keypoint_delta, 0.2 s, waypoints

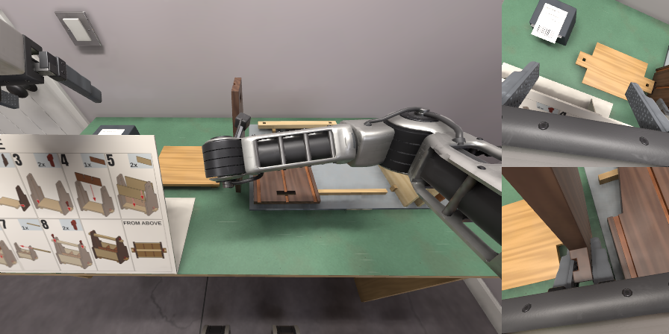R -34 366 329, 3 77 64, 100 1 -6, 15. L -310 143 271, -11 79 60, 99 1 17, 110. Base. Head 0 49. Camera 459, 0 75 66, 100 0 0

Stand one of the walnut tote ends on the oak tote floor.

R494503498522498502493498502 L500500500 B500500500 E500499
